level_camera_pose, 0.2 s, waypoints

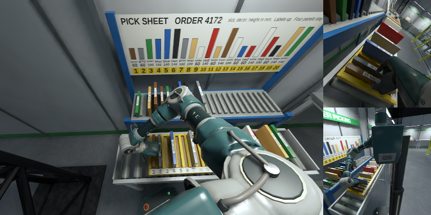R -50 723 240, 3 99 13, 100 -3 3, 15, tips 15 26 124, 15 69 125, 6 43 73, -10 40 66, -22 40 58. Base. Head -26 52. Camera 1578, 0 79 61, 100 0 0
R487681310503599513600497503015t500500500i500500500m500500500r500500500l500500500 B500500500 E500500

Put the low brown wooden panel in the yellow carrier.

R488670316503599513600497503015i501500500m500500499l501500501 B500499500 E501499
